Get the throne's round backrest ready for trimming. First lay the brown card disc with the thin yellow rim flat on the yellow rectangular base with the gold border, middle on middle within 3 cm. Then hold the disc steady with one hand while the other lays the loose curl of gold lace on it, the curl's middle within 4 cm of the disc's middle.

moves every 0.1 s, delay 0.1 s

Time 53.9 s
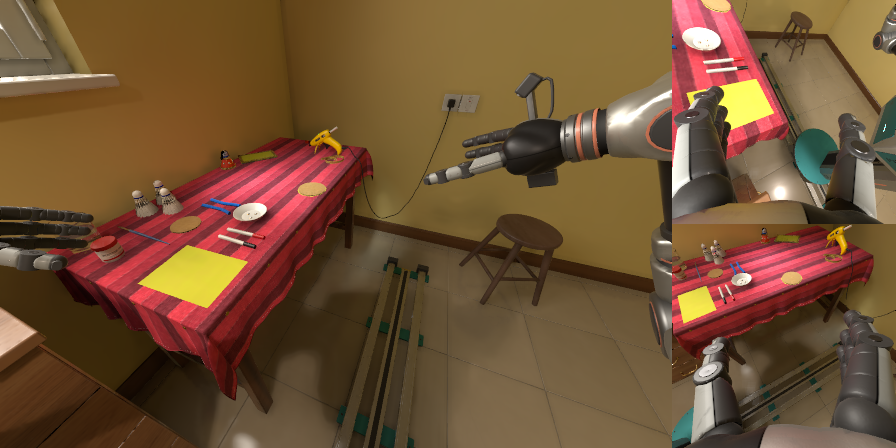C537 R555543349443550566574495567126t500425645i523574647m500574647r477574647e634580292 L402557310573553543562474426126t500576645i523426647m500426647r477426647e346556208

hold
R500497500 L500497500
R500491500e500491500 L500491500e500491500
R500483500e500483500 L500483500e500482500
R500476500e500477501 L500477499e500479501
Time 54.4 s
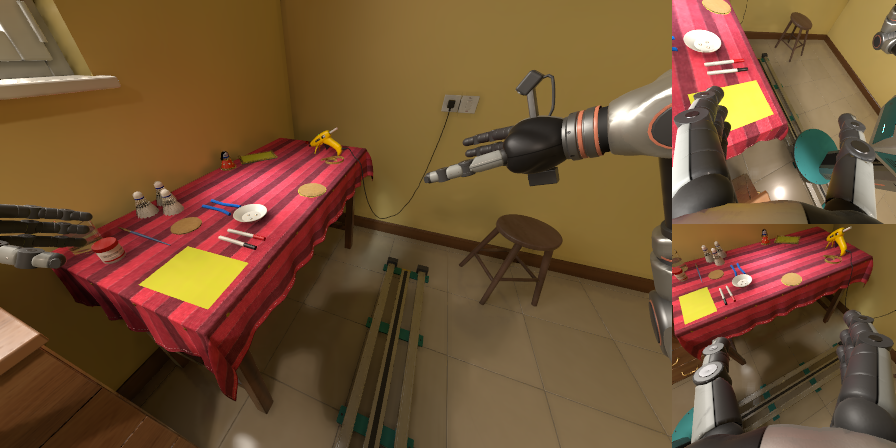C537 R555542349443550566574495567126t500425645i523574647m500574647r477574647e634581292 L402557310573553543562474426126t500576645i523426647m500426647r477426647e346557209

R500476500e499477502 L500476500e500480501
R500479500e499479501 L500478500e500480501
R500480500e500480500 L500480500e500480500
R500480500e500480500 L500480500e500480500
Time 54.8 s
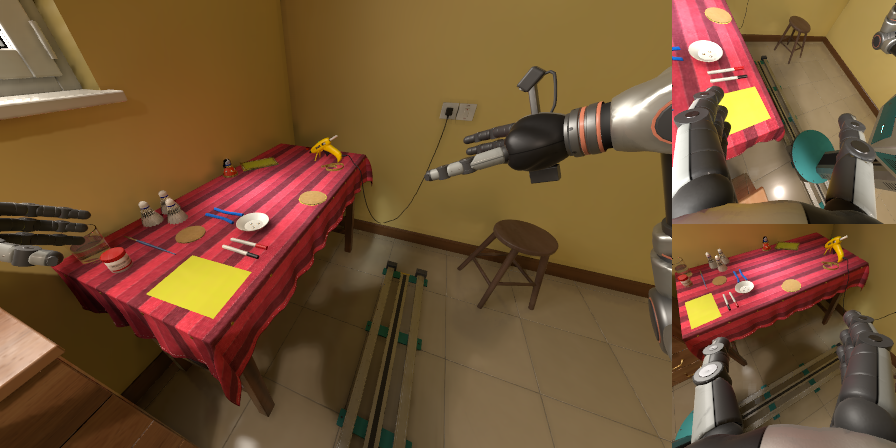C537 R555541349443550566574495567126t500425645i523574647m500574647r477574647e634580293 L402555310573553543562474426126t500576645i523426647m500426647r477426647e346557209

R500484500e501483498 L500484500e500480499
R500492500e502490496 L500492500e501485497
L500498500
hold
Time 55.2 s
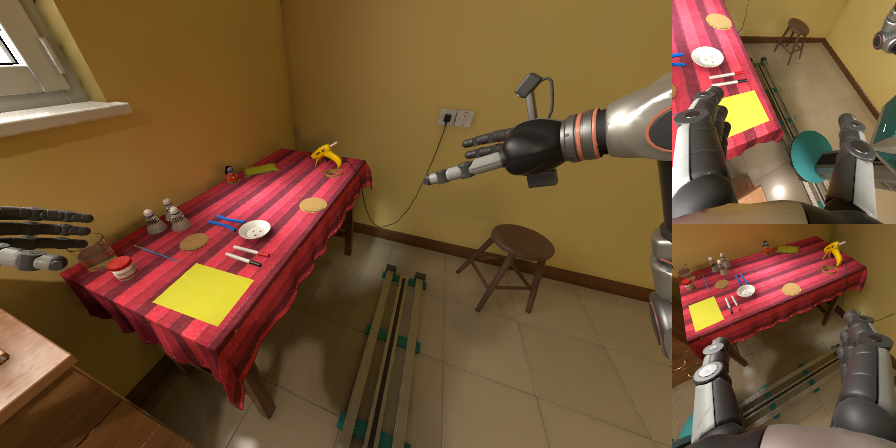C537 R555543349443550566574495567126t500425645i523574647m500574647r477574647e634581292 L402557310573553543562474426126t500576645i523426647m500426647r477426647e346556209

hold
hold
hold
B502499502
R500499500 B506498508
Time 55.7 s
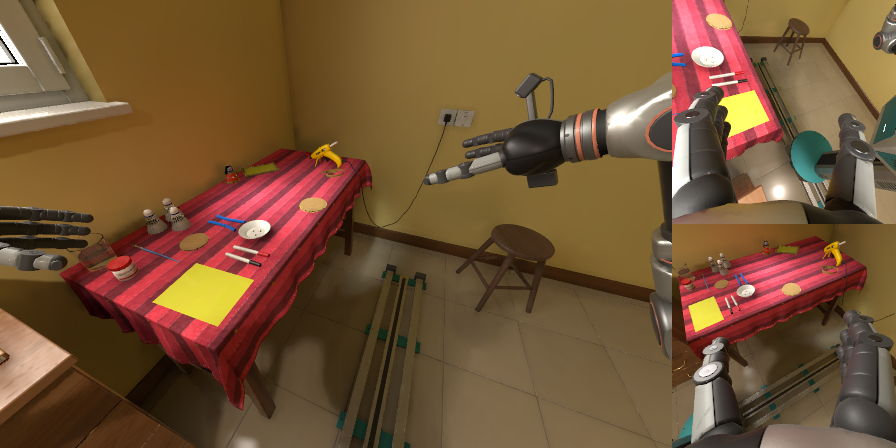C537 R555543349443550566574495567126t500425645i523574647m500574647r477574647e634580292 L402557310573553543562474426126t500576645i523426647m500426647r477426647e346556208

B511496515
B517493522
B522491529
B527488536
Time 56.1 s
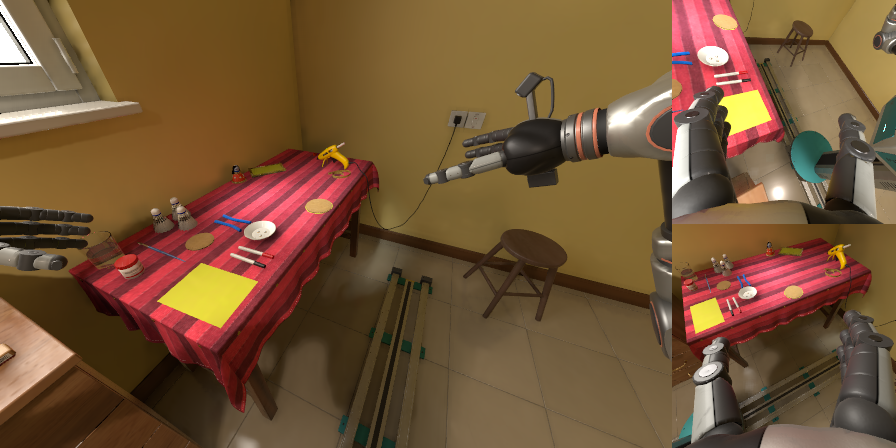C537 R555542349443550566574495567126t500425645i523574647m500574647r477574647e634580295 L402557310573553543562474426126t500576645i523426647m500426647r477426647e347556208

B532485542
B537482548
B541478553
B545474558
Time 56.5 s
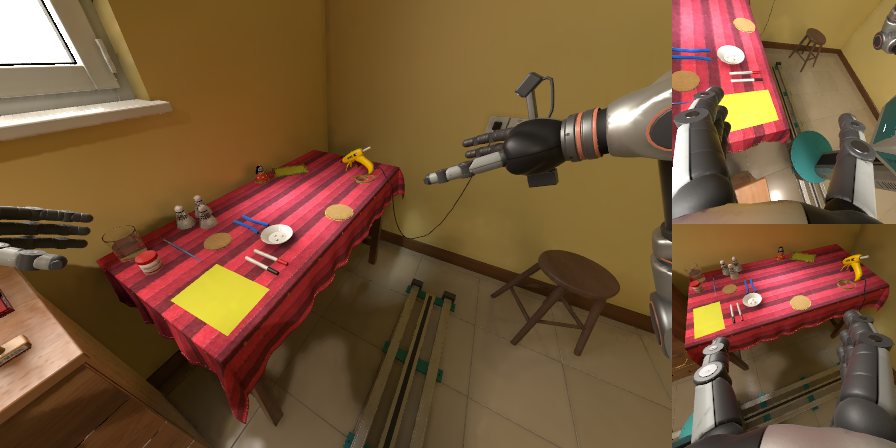C537 R555542349443550566574495567126t500425645i523574647m500574647r477574647e634580293 L402557310573553543562474426126t500576645i523426647m500426647r477426647e346556209

B548469563
B549464566
B550460569
B551456572
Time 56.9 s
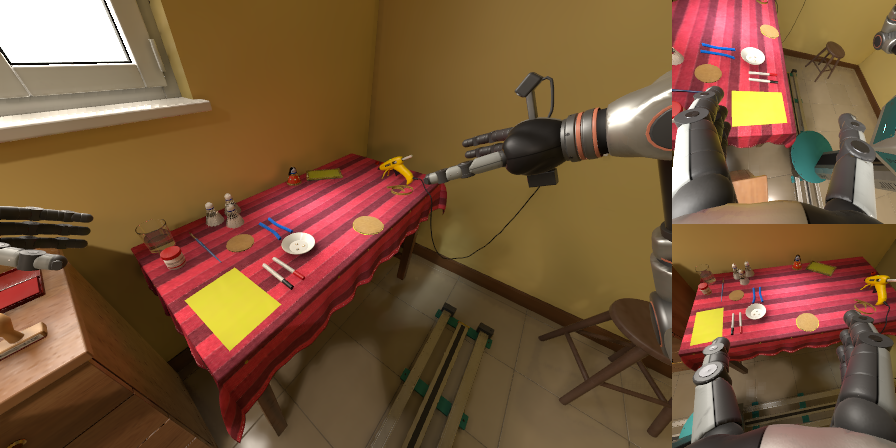C537 R555542349443550566574495567126t500425645i523574647m500574647r477574647e634580292 L402557310573553543562474426126t500576645i523426647m500426647r477426647e346556208

B550451574
B547447575
B545445575
B542443574
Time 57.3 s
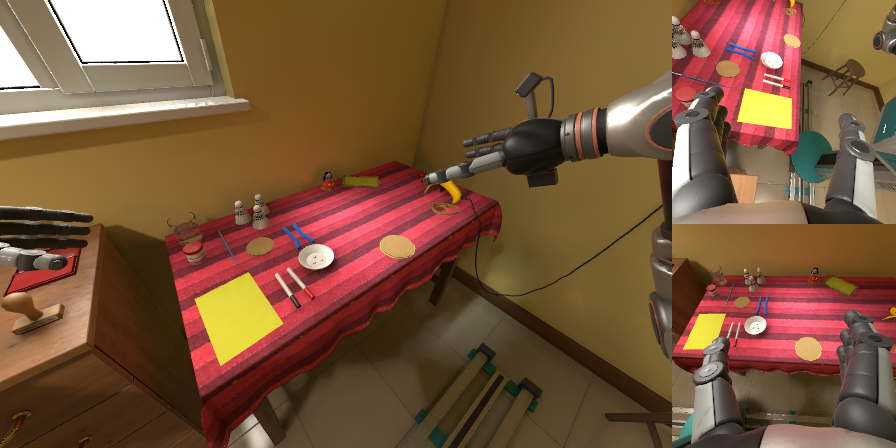C537 R555543349443550566574495567126t500425645i523574647m500574647r477574647e634580292 L402557310573553543562474426126t500576645i523426647m500426647r477426647e346556208

B537441574
B532440572
B528441570
B524444567
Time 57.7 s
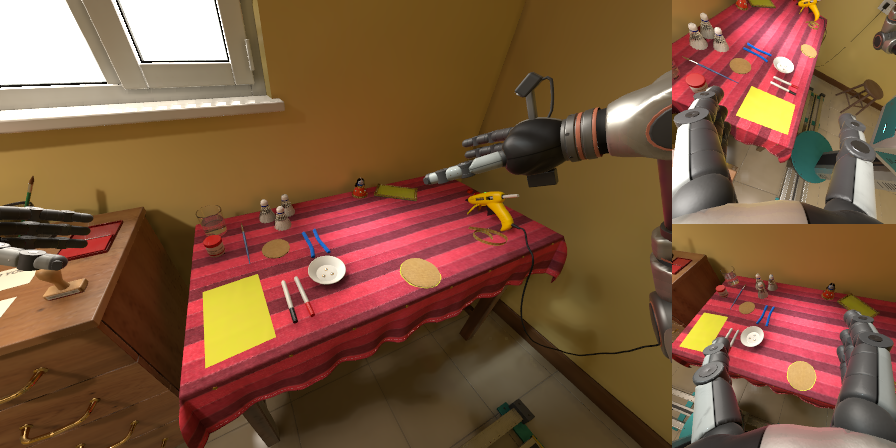C537 R555543349443550566574496567126t500425645i523574647m500574647r477574647e634580292 L402557310573553543562474426126t500576645i523426647m500426647r477426647e346556208

B519447564
B515450559
B511454554
B508459549
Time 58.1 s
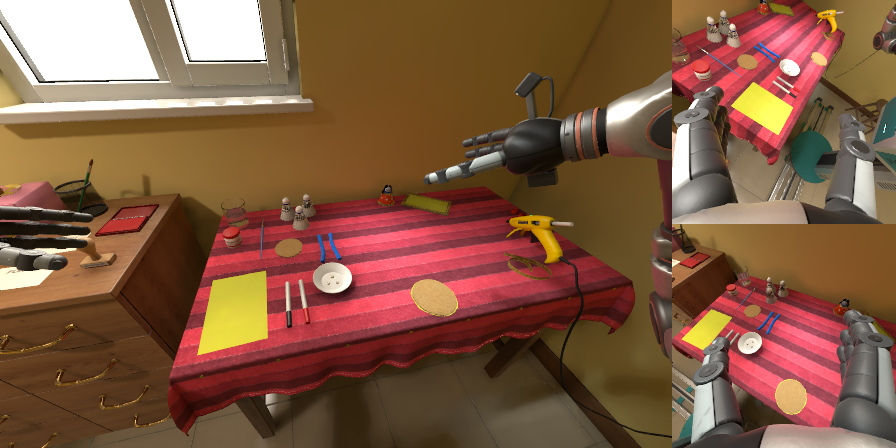C537 R555543349443550566574496567126t500425645i523574647m500574647r477574647e634580292 L402557310573553543562474426126t500576645i523426647m500426647r477426647e346556208

B506464544
B503470538
B502476531
B502481524
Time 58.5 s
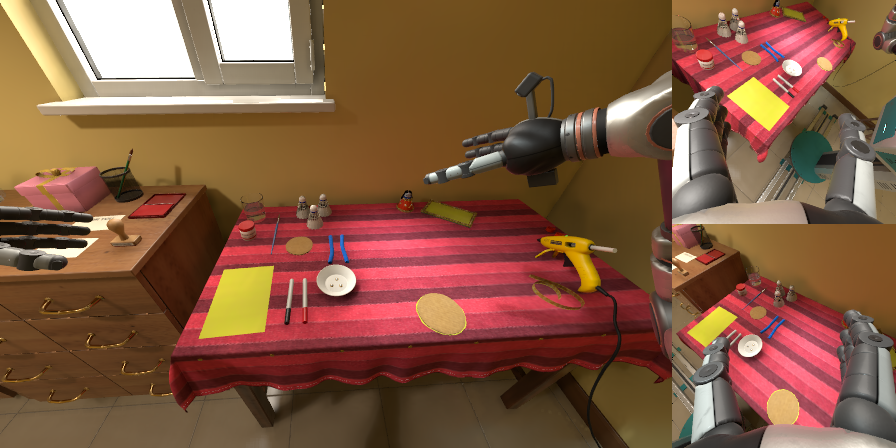C537 R555543349443550566574496567126t500425645i523574647m500574647r477574647e634580292 L402557310573553543562474426126t500576645i523426647m500426647r477426647e345556208

B500486517
B500492510
hold
hold
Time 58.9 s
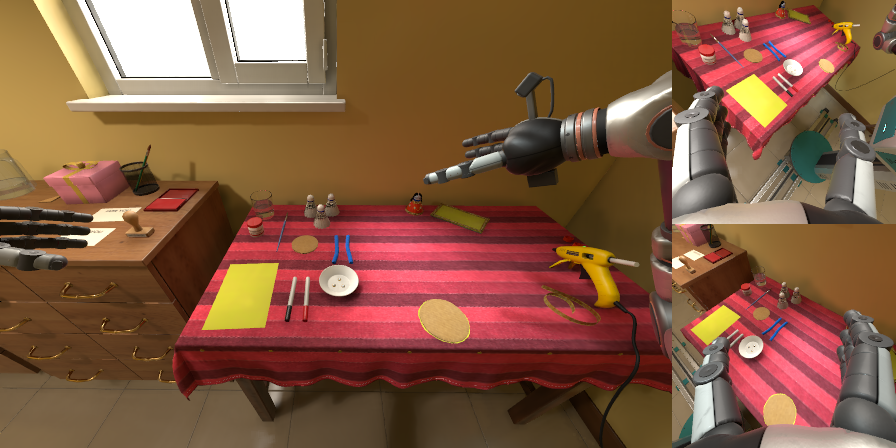C537 R555542349443550566574495567126t500425645i523574647m500574647r477574647e634580293 L402557310573553543562474426126t500576645i523426647m500426647r477426647e345556209

hold
hold
hold
hold
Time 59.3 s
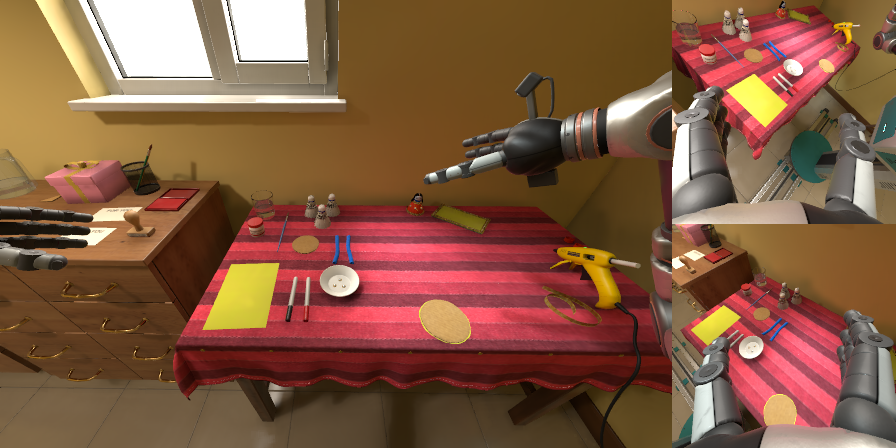C537 R555542349443550566574495567126t500425645i523574647m500574647r477574647e634580292 L402557310573553543562474426126t500576645i523426647m500426647r477426647e346556208

hold
hold
hold
L510502500501501501500t500496500i500504500m500504500r500504500
L521505501501501502500t500490500i500510500m500510500r500510500
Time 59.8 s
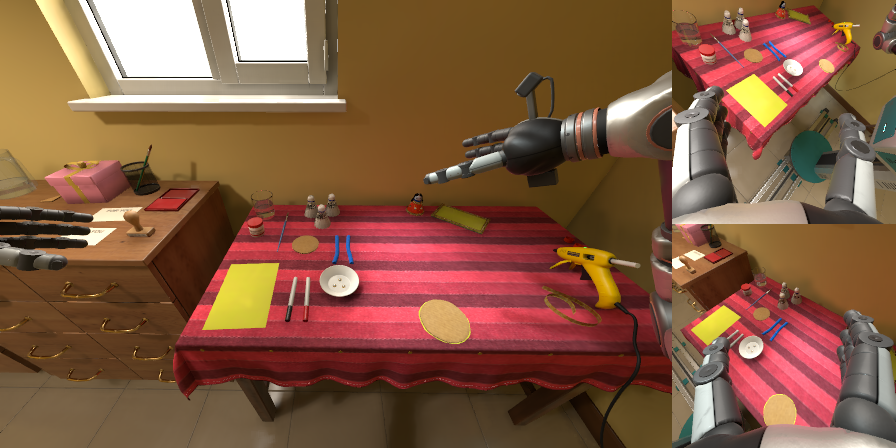C537 R555542349443550566574495567126t500425645i523574647m500574647r477574647e634580292 L402557310573553543562474426126t500576645i523426647m500426647r477426647e346556208

L532508502501502503500t500488500i500512500m500512500r500512500
L540509502502503503500t500490500i500511500m500511500r500511500
L546511502503503503500t500492500i500511500m500511500r500511500
L550512501503503504500t500493500i500511500m500511500r500511500
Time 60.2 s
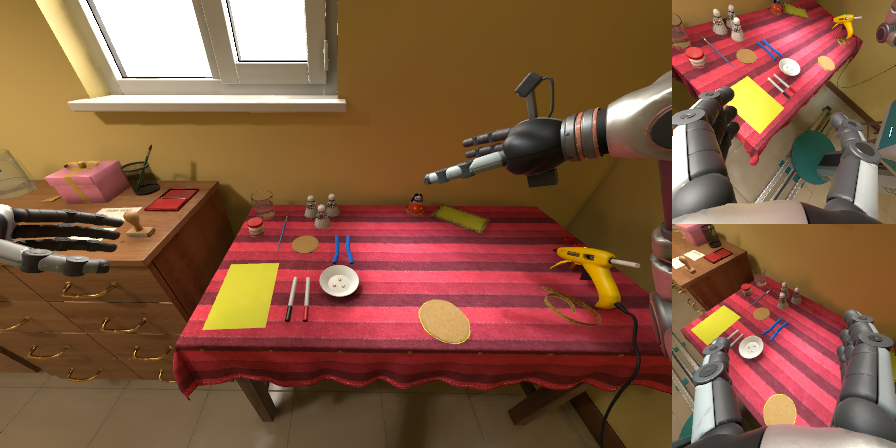C537 R555542349443550566574495567126t500425645i523574647m500574647r477574647e634580292 L416560311573555542560478423108t500564645i523438647m500438647r477438647e345555213

L553512501503503504500t500494500i500511500m500511500r500511500
L553512502503503504500t500494500i500511500m500511500r500511500
L553512502503504504500t500493499i500511500m500511500r500511500
L553512502503504504500t500492499i500511500m500511500r500511500
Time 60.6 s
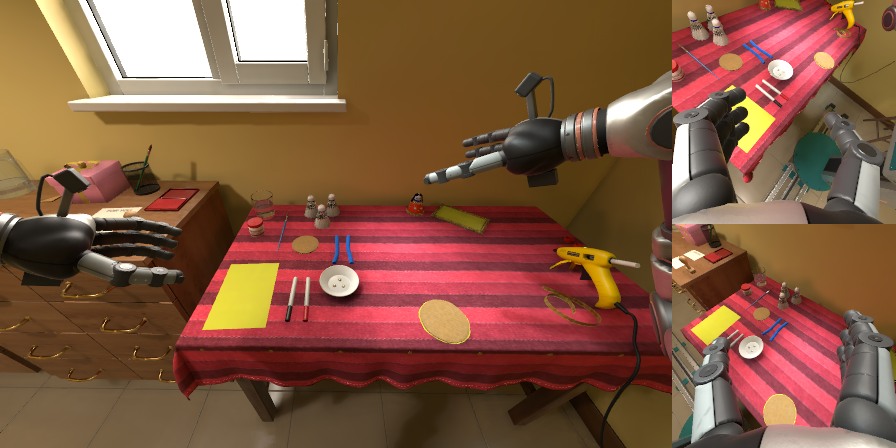C537 R555542349443550566574495567126t500425645i523574647m500574647r477574647e634580292 L438566312571558541558485420089t500557646i523451647m500451647r477451647e343555229

L553512502503503504500t500491500i500512500m500512500r500512500
L553511502503503505500t500490500i500511500m500511500r500511500e517500572
L553511502503503505500t500490500i500505500m500505500r500505500
L553512502504503505500t500490500i500505500m500505500r500505500
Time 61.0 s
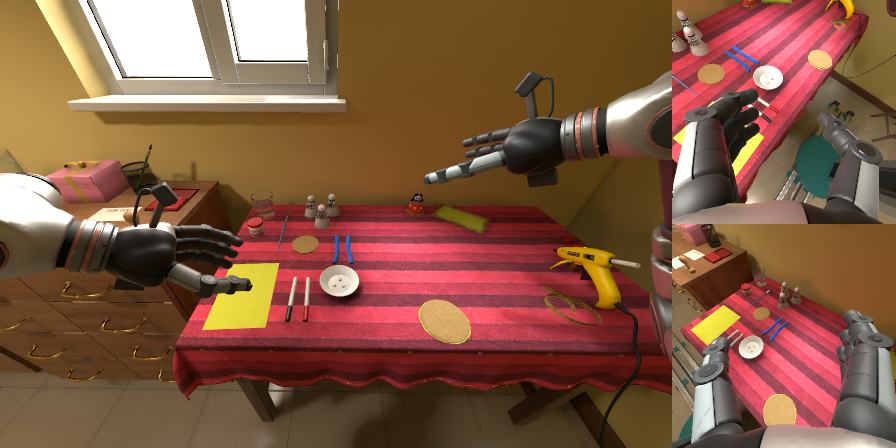C537 R555542349444550566574495567126t500425645i523574647m500574647r477574647e634580292 L462571313569560539554493416067t500549645i523464647m500464647r477464647e347557260

L553513501503504504500t500490500
L552512501503504504500t500497500i500501500m500501500r500501500
L552512502503503505500t500494499i500505499m500505499r500505499
L553512502503503505500t500498500i500501500m500501500r500501500e557488555
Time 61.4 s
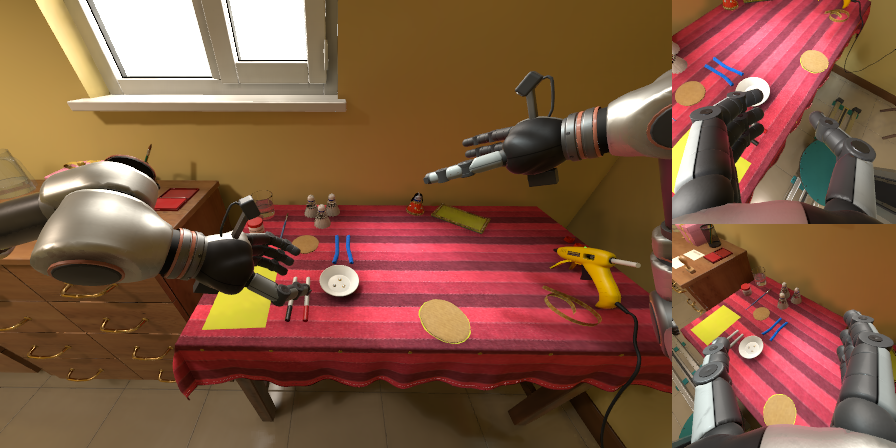C537 R555542349444550566574495567126t500425645i523574647m500574647r477574647e634580292 L482576314568563538550499413053t500539645i523468647m500468647r477468647e364555291

L553512502503503505500t500495500
L552512502503503505500t500496500i500501500m500501500r500501500
L552512502503503504500t500488498i500505499m500505499r500505499
L552513502503503504500t500498500i500500499m500500499r500500499
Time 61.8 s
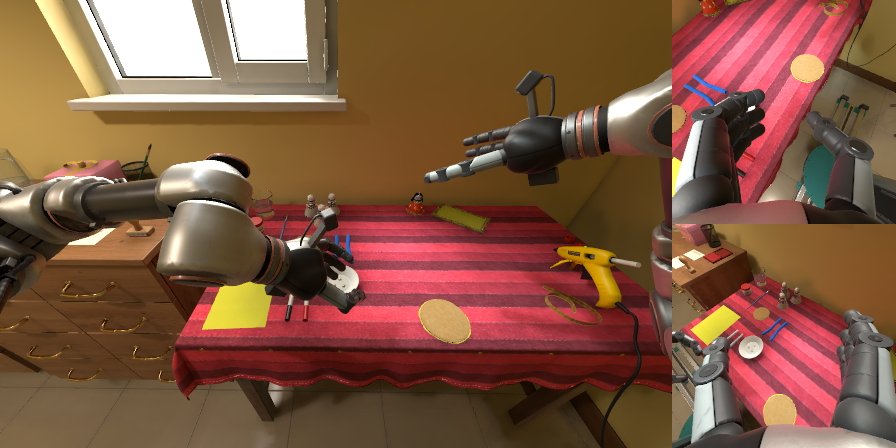C537 R555542349444550566574495567126t500425645i523574647m500574647r477574647e634580293 L508582315565566538544507411048t500535645i523470647m500470647r477470647e390550313

L552513502504503504500i500498500m500498500r500498500
L552514502504503505500
L551516502503503505500
L548520503503503504500
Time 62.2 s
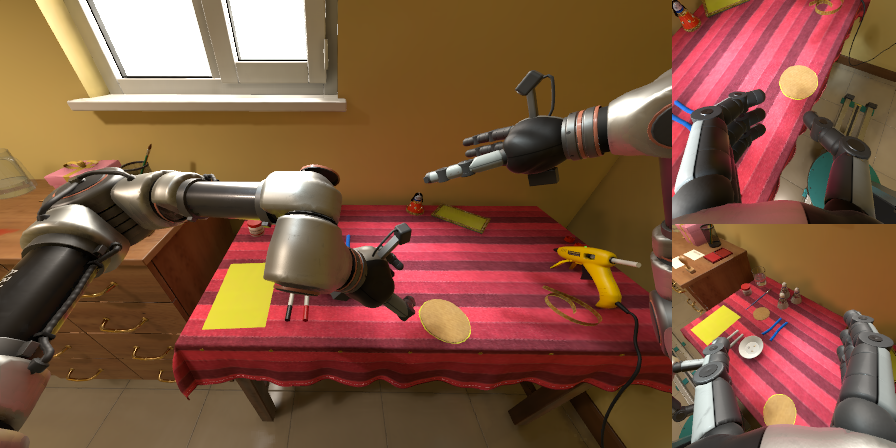C537 R555542349444550566574495567126t500425645i523574647m500574647r477574647e634580293 L532587316562569538539514409044t500532645i523470646m500470646r477470646e417550323

L541525502503503504500
L533529502503503504500e537508501
L524529502502503503500
L517528502502502502500
